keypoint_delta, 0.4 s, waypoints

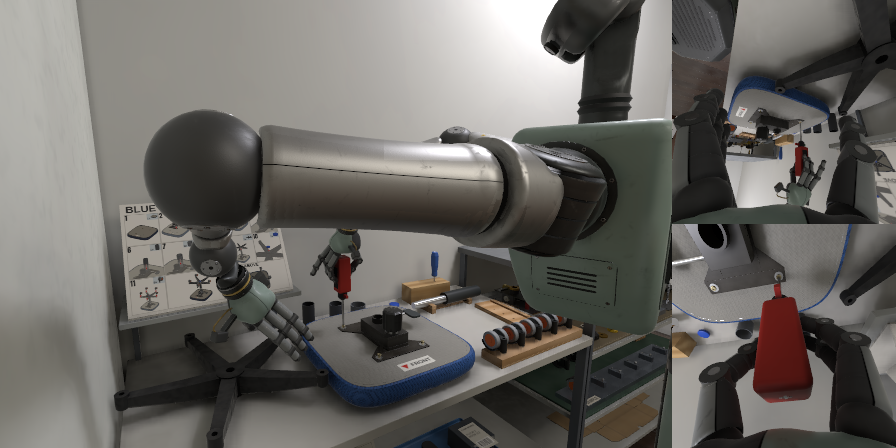R 9 331 1051, -14 95 29, -92 -2 -39, 36, tips 0 -28 144, 23 24 146, 0 26 146, -23 79 145. L -132 345 691, 33 84 43, -80 0 60, 126, tips 0 76 145, 23 -74 147, 0 -74 147, -23 -74 147. Base. Camera 568, 0 17 99, 100 2 0

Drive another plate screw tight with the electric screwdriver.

R501505500485500494512500505t500529488i500478492m500476492r500501500 L499501501502500500502498500 B500500499
